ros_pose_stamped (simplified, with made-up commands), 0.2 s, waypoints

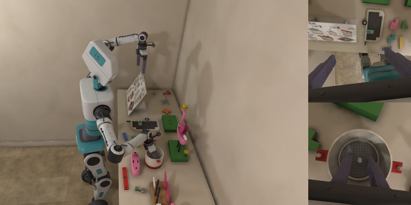R 393 -379 62, 35 0 -94, 1 -100 0, 38. L 413 152 516, 0 0 -100, 0 -100 0, 128. Base. Camera -132 -1407 1343, 34 75 -57, 93 -34 11
right_pose: {position: {x: 0.3926, y: -0.3789, z: 0.0621}, orientation: {x: -0.984, y: -0.004, z: -0.176, w: 0.001}}
right_gripper: {position: 0.0376}
left_pose: {position: {x: 0.4134, y: 0.1519, z: 0.5159}, orientation: {x: 1.000, y: 0.001, z: 0.000, w: 0.001}}
left_gripper: {position: 0.1280}
base: {forward: 0.0000, left: 0.0000, turn_left: 0.000}

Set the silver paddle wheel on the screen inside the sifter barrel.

right_pose: {position: {x: 0.3926, y: -0.3789, z: 0.1041}, orientation: {x: -0.984, y: -0.004, z: -0.176, w: 0.001}}
right_gripper: {position: 0.0616}
left_pose: {position: {x: 0.4133, y: 0.1521, z: 0.5159}, orientation: {x: 1.000, y: 0.001, z: 0.000, w: 0.001}}
